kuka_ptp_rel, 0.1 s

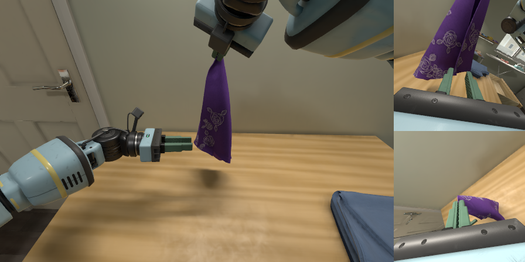R joints 140 31 -75 100 64 -97 102, 599 -146 1214, 77 -8 -64, -43 -79 -43, 2. L joints 104 20 -83 67 -16 49 100, 592 -69 982, -10 -99 -8, -97 8 21, 28. Torso joints 380. Base. Head -12 35. Camera 210 -18 1299, 80 -16 -58, -20 -98 0

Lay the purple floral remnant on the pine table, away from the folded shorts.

R: PTP_REL {A1 -0.02, A2 0.06, A3 0.01, A4 0.01, A5 0.00, A6 0.04, A7 -0.03}
R: GRIP(0.8)
L: PTP_REL {A1 0.03, A2 -1.33, A3 0.01, A4 -1.71, A5 -0.03, A6 0.36, A7 -0.15}
